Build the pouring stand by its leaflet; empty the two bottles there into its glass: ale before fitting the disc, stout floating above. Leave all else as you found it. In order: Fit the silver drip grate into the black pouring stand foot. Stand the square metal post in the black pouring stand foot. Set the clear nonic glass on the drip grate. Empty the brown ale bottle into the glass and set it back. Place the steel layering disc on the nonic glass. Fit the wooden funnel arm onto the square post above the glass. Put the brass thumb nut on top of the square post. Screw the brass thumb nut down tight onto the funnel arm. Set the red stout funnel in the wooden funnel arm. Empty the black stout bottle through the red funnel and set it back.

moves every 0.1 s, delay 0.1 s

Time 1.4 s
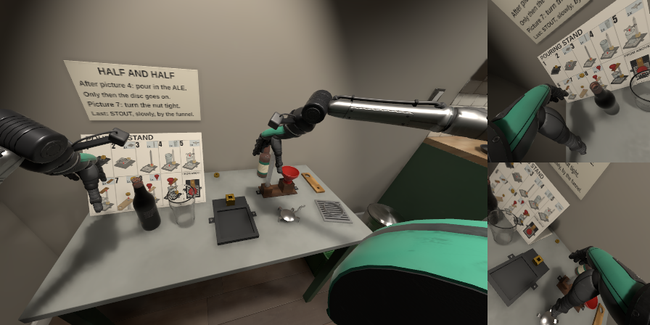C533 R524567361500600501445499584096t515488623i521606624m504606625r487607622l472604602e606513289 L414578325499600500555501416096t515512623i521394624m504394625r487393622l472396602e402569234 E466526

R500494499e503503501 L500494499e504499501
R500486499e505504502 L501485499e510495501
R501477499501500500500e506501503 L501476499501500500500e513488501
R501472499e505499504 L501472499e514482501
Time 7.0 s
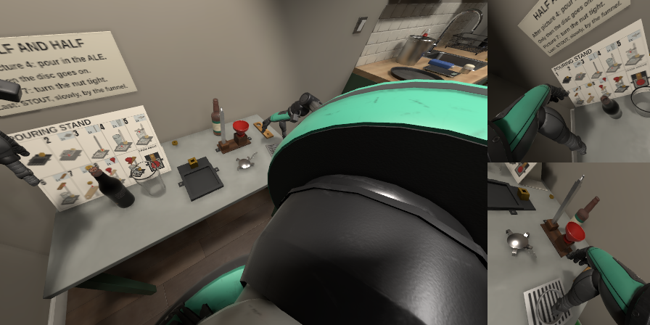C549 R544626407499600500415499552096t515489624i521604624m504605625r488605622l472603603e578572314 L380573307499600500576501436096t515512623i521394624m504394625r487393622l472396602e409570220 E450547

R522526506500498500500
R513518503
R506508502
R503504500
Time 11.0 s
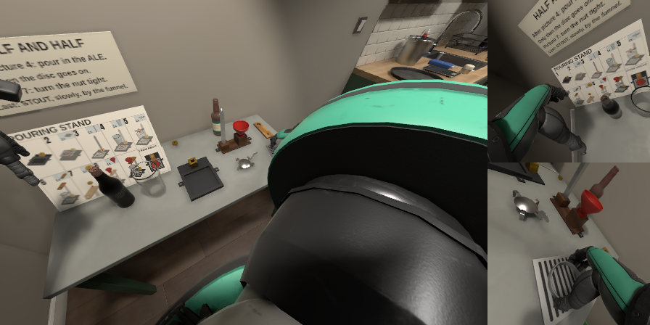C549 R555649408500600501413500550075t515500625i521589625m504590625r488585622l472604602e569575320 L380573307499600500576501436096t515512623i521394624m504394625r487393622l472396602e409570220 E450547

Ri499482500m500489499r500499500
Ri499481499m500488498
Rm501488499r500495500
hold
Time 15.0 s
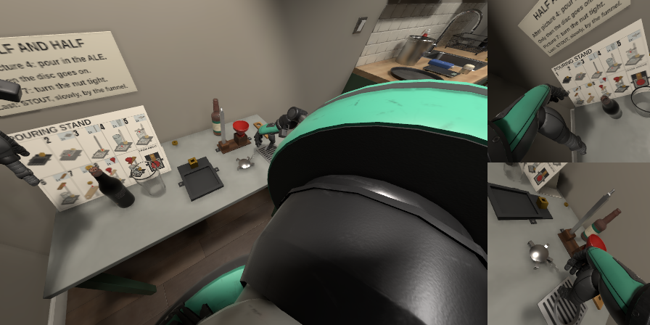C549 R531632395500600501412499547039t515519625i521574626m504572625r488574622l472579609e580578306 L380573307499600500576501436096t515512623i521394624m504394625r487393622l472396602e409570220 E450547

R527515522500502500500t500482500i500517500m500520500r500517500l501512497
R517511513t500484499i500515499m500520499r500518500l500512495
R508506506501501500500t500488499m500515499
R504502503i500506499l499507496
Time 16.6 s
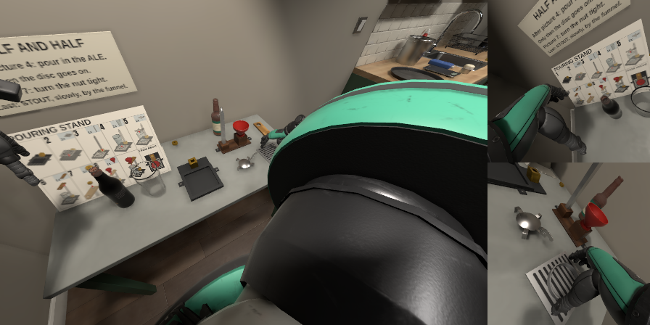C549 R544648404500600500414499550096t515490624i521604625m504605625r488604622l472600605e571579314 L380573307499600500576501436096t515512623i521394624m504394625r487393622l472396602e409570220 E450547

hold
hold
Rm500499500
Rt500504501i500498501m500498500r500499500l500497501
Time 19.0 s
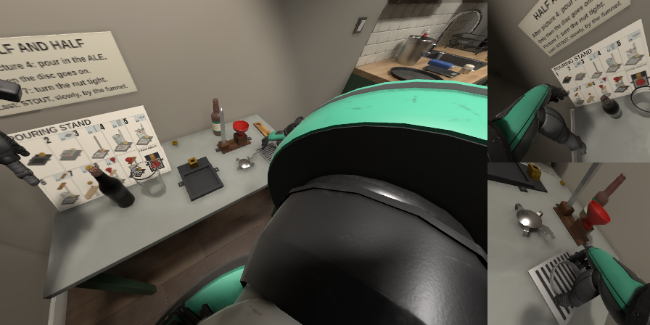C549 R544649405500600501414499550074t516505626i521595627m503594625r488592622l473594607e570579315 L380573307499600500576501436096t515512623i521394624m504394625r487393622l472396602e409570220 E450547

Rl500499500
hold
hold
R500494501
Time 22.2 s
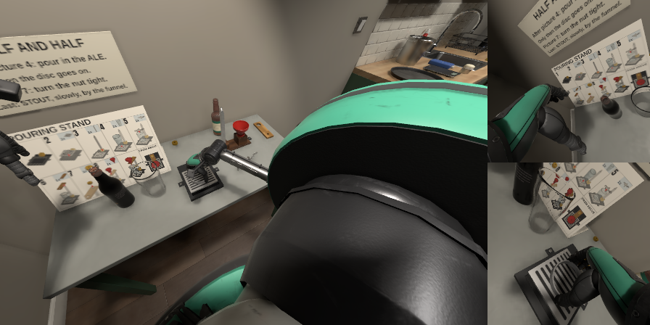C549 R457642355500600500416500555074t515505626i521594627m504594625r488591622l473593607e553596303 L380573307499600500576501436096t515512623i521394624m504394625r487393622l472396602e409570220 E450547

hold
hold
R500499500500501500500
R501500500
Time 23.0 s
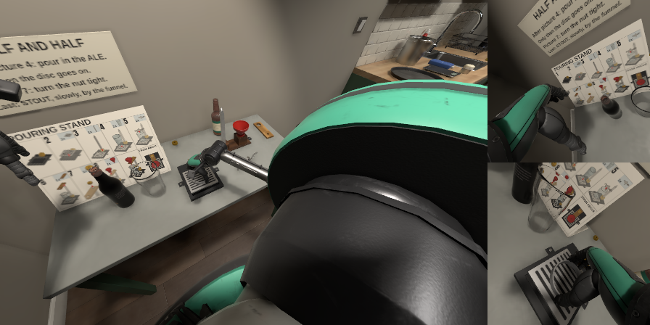C549 R457643355500600501417500556074t515505626i521594627m504594625r488591622l473593607e553596303 L380573307499600500576501436096t515512623i521394624m504394625r487393622l472396602e409570220 E450547

R502505500
R501504500
R501504499
R500505499
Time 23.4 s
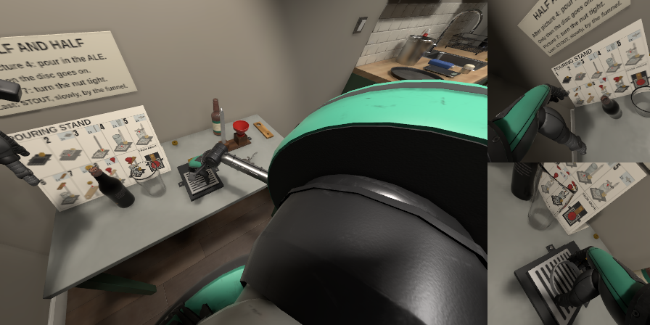C549 R458645355500600501417500556074t515505626i521594627m504594625r488591622l473593607e553596302 L380573307499600500576501436096t515512623i521394624m504394625r487393622l472396602e409570220 E450547

R500505500
R500505500
R500504500
R500504499
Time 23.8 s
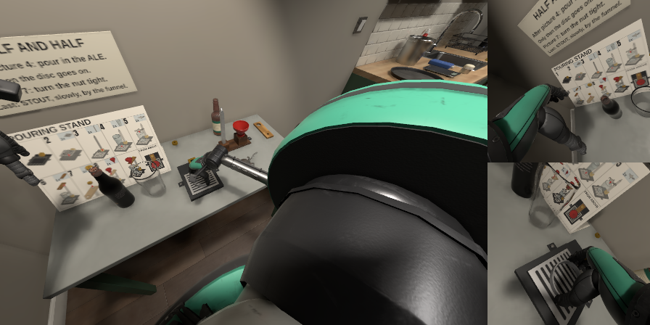C549 R458648355500600501417500556074t515505626i521594627m504594625r488591622l473593607e553597302 L380573307499600500576501436096t515512623i521394624m504394625r487393622l472396602e409570220 E450547

R501504500
hold
R500499500
hold
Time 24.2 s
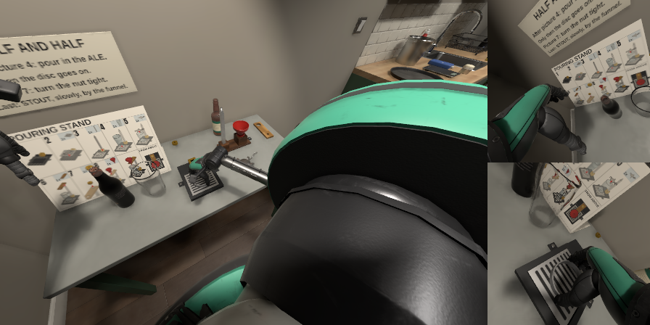C549 R458648356500600501417499556074t515505626i521594627m504594625r488591622l473593607e553597302 L380573307499600500576501436096t515512623i521394624m504394625r487393622l472396602e409570220 E450547

R500499500
hold
hold
hold
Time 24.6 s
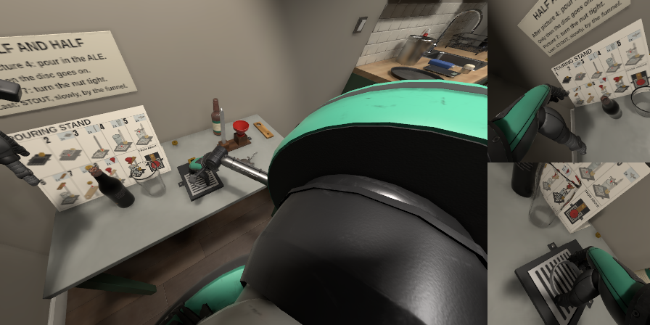C549 R458648355500600501417500556074t515505626i521594627m504594625r488591622l473593607e553597301 L380573307499600500576501436096t515512623i521394624m504394625r487393622l472396602e409570220 E450547

R501500500t501518500i499495501m500489500l500499501
Rt500504500i500499500m500497500l500500501
Rt500499500i500501500m500501500r500501500l500501500
R500499499t500499500i500501500m500501500r500502500l500502499
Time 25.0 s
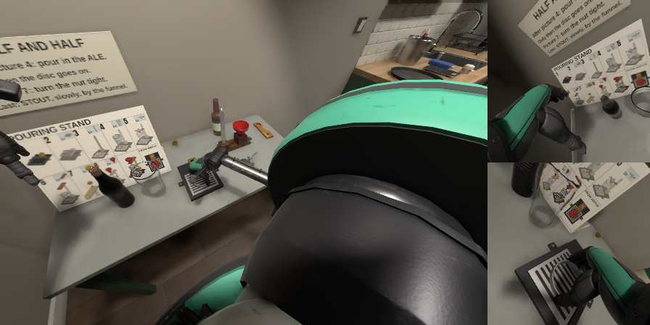C549 R458648356500600502417499556075t516504626i521594627m504594626r488591622l472593608e553597302 L380573307499600500576501436096t515512623i521394624m504394625r487393622l472396602e409570220 E450547

Rt500499500i500502500m500502500r500503500l500503499
Rt500498501i500502500m500502500r500503500l500504499
R500500500t500492500i500504499m500508500r500508500l500507497
Rt499491499i500506498m500507500r500509500l500508496
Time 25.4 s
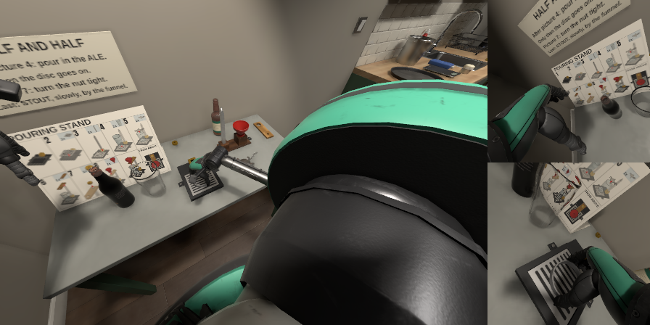C549 R458648355500600501417500556080t516501626i521597627m504596625r488594622l473594607e553597301 L380573307499600500576501436096t515512623i521394624m504394625r487393622l472396602e409570220 E450547

Rt499493498i500506498l499508496
Rl499504498
Rt500497499i500503499r500501500
hold
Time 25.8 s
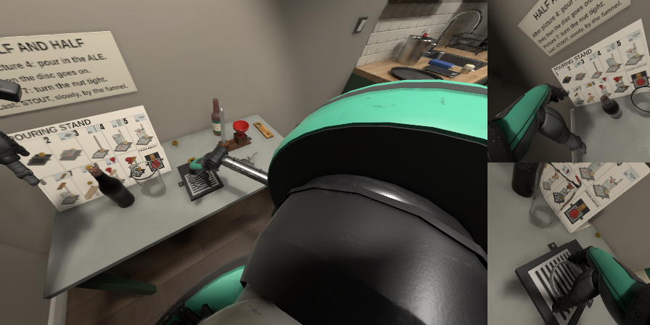C549 R458648355500600501417500556095t515492624i521601626m504603625r488603622l472603603e553597302 L380573307499600500576501436096t515512623i521394624m504394625r487393622l472396602e409570220 E450547

R500499500
hold
R500496500
R500488500
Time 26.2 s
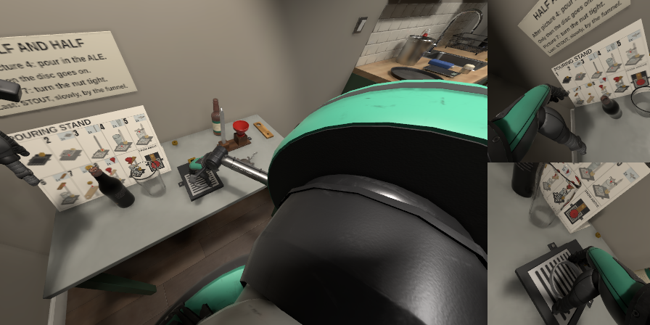C549 R458648355500600501417500556096t515491624i521600626m504603625r488604622l472603603e553597302 L380573307499600500576501436096t515512623i521394624m504394625r487393622l472396602e409570220 E450547

R500480500
R500476500
R500479500
R500487500
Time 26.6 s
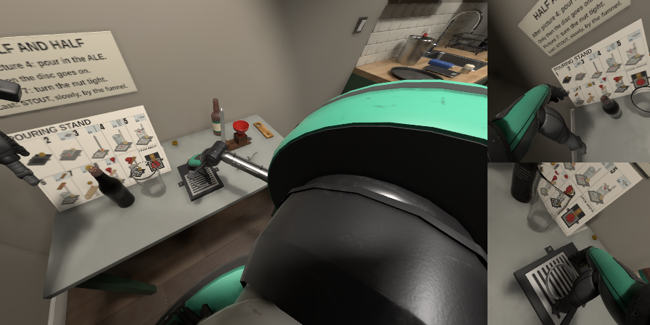C549 R458641355500600502417499556096t515491624i521600626m504603625r488604622l472603603e554596303 L380573307499600500576501436096t515512623i521394624m504394625r487393622l472396602e409570220 E450547

R500496500500500499500
R500499500
hold
hold
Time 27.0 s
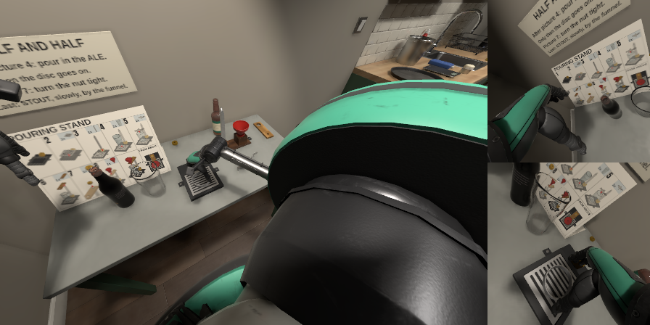C549 R458638355501600502417500556096t515491624i521600626m504603625r488604622l472603603e554595304 L380573307499600500576501436096t515512623i521394624m504394625r487393622l472396602e409570220 E450547

Ri499503499m500491500r500497500
Rt500498500i497504499m500469492r500477498l501487505
Rt500498499i495505498m501449470r501444478l505458503
Rt500498499i495503498m502455457r502444453l507440479
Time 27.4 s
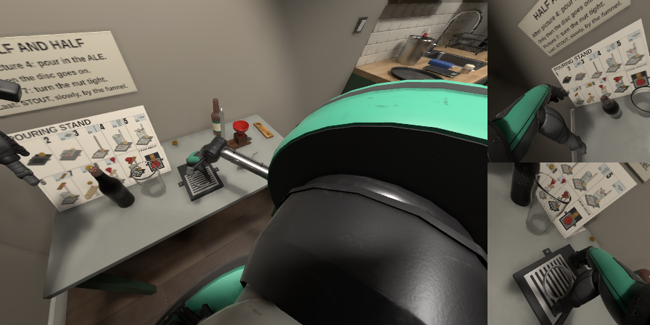C549 R458638355501600502417500556091t515490624i520602625m504589624r488595622l472599605e554595304 L380573307499600500576501436096t515512623i521394624m504394625r487393622l472396602e409570220 E450547

Rt500499500m501476465r502468450l505455455
Rm501493483r501492473l502482459
Ri500501500m501498493l500500478
Rm500500494r501500498l501500495
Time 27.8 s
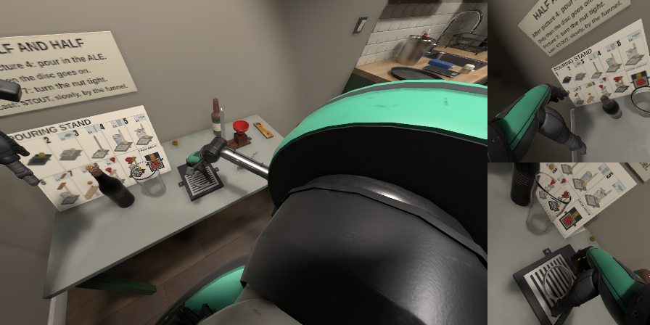C549 R458638355501600502417500556072t515488623i515605624m506544581r489540572l478538573e554595304 L380573307499600500576501436096t515512623i521394624m504394625r487393622l472396602e409570220 E450547

Rr500501496l501500497
Rm500500498r500500498
R501498501500501500500t500504501i500496501r500501498l500501498
R502491507500503500500t500509502i500491502
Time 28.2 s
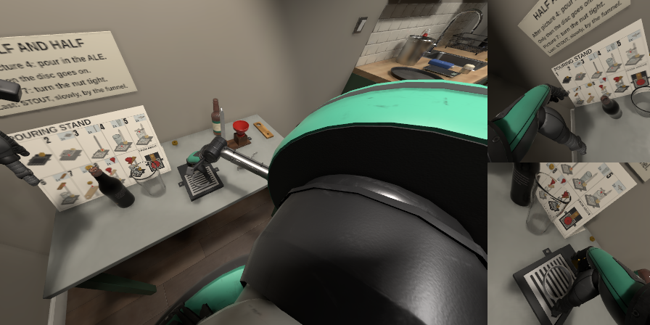C549 R458638355501600502417500556072t515488623i515606624m506544574r490540567l479539560e554595304 L380573307499600500576501436096t515512623i521394624m504394625r487393622l472396602e409570220 E450547

R504481514500504500500t500511501i500488501
R507469523500506501500t500513500i500486500
R509462529500508500500t500510500i500488500
R510458532499508500500t500511500i500488500
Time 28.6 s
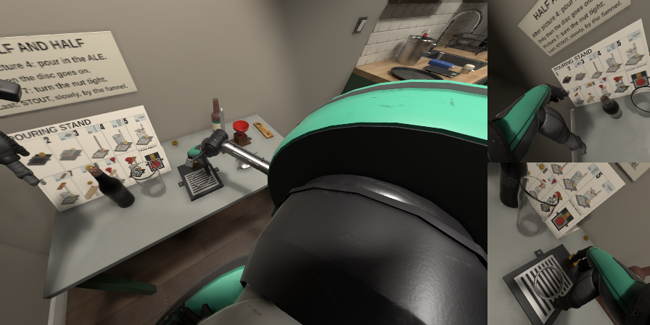C549 R460631361501600502421500561052t515501625i515591625m506544574r490540566l479539559e553594306 L380573307499600500576501436096t515512623i521394624m504394625r487393622l472396602e409570220 E450547

R510458533499507500500t500512500i500487500
R511459534500507500500t500511500i500489500
R511460534500507500500t500510500i500495500
R512460535500507500500t500499500i500498500
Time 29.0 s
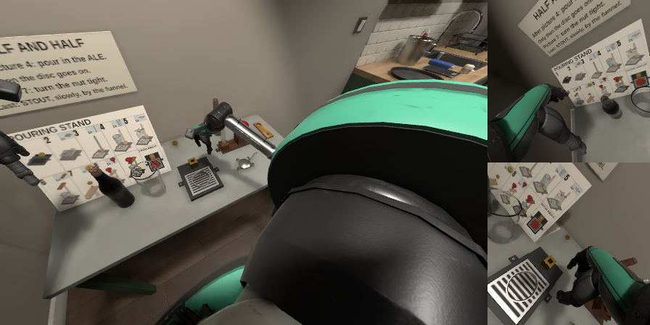C549 R464614374501600501428500569030t515515625i515575625m506544574r490540566l479539559e551590314 L380573307499600500576501436096t515512623i521394624m504394625r487393622l472396602e409570220 E450547

R512461535500506500500t501507498i501489498m500500498r500500498l500500499
R513463537500506500500t500502500i499498500m500500499r500499500l501500500
R514465538500507500500t500506499i500496499r500499500
R515469540500508500500t499500501i499504501m500500501r500500501l500500501
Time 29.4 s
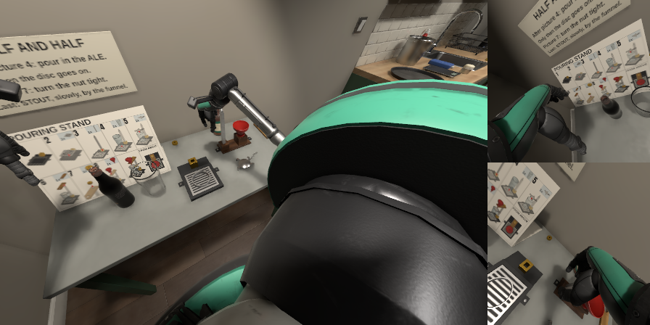C549 R469598388500600500434500575020t516521624i516568625m506544573r490540565l479539559e547583323 L380573307499600500576501436096t515512623i521394624m504394625r487393622l472396602e409570220 E450547

R516474541500509500500
R517480541500509500500
R516487536501509500500
R512496526501507500500
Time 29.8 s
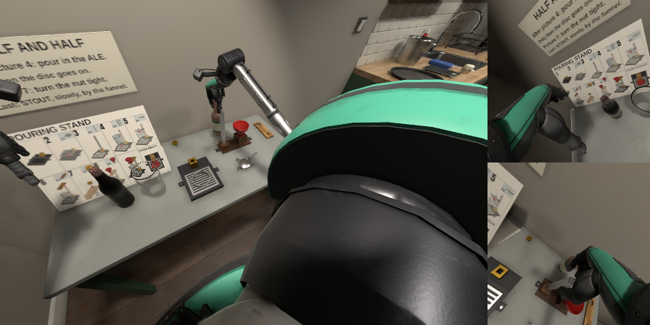C549 R476587405500600499444501583022t515521625i515572626m506544574r490540566l478539560e543575330 L380573307499600500576501436096t515512623i521394624m504394625r487393622l472396602e409570220 E450547

R508502515501504500500
R504502507500502500500
R502501503
hold
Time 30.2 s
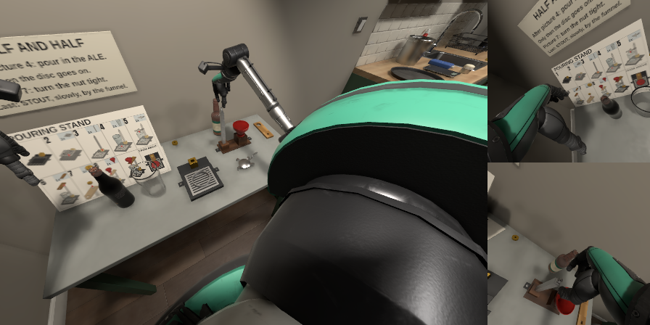C549 R480587413500600500450500586022t515521625i515572626m506544574r490540567l478539560e542573332 L380573307499600500576501436096t515512623i521394624m504394625r487393622l472396602e409570220 E450547

R500500500501500500500
hold
R500500499
hold
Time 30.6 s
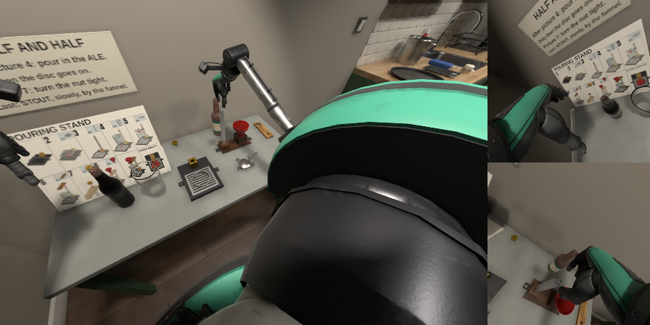C549 R480587413500600500450500587022t515521625i515572626m506544574r490540567l478539560e542573332 L380573307499600500577501436096t515512623i521394624m504394625r487393622l472396602e409570220 E450547

R500501499
R500506499
R500514499
R500522499500500501500
